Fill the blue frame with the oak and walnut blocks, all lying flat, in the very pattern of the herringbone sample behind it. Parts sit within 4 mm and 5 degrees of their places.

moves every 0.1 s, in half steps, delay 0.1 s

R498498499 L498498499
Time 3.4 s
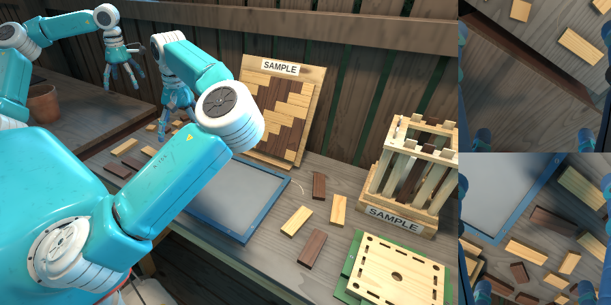C537 R463595407500600500425500566126t500427623i572500623m500572623r428500623e499552344 L401589480500600500575500433126t500573623i573500623m500427623r427500623e331549464

Li502500499r498500499
Li508500496r492500496
Li514500492r486500492
Li519500488r481500488
Li516500489r484500489
Li511500492r489500492
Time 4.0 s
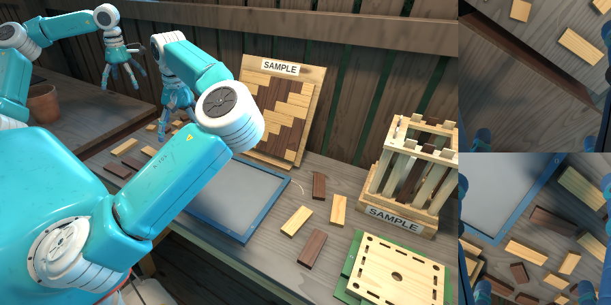C537 R463595407500600500425500566126t500427623i572500623m500572623r428500623e499552344 L401589480500600500575500433126t500573623i584500617m500427623r416500617e331549464

Li506500495r494500495
Li502500498r498500498
Li502500499r498500499
Ri502500499r498500499 Li501500500r499500500
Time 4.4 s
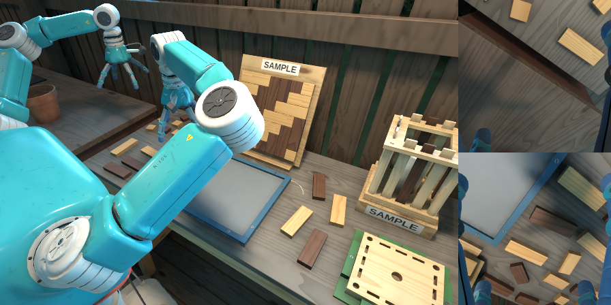C537 R463595407500600500425500566126t500427623i572500623m500572623r428500623e499552344 L401589480500600500575500433126t500573623i595500609m500427623r405500609e331549464

Ri509500496r491500496 Li501500500r499500500
Ri512500494r488500494
Ri520500488r480500488
hold
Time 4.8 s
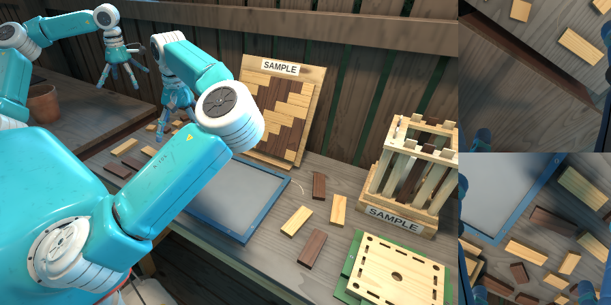C537 R463595407500600500425500566126t500427623i581500619m500572623r419500619e499552344 L401589480500600500575500433126t500573623i596500609m500427623r404500609e331549464

Ri512500491r488500491
hold
hold
Ri502500498r498500498
B496500500
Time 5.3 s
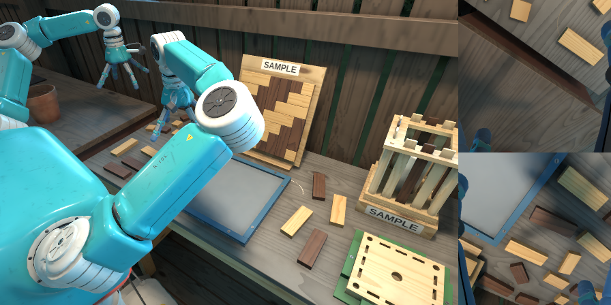C537 R463595407500600500425500566126t500427623i594500610m500572623r406500610e499552344 L401589480500600500575500433126t500573623i596500609m500427623r404500609e331549464

B485500500
Ri503500497r497500497 L496494495 B471500500
B459500501
B450500501
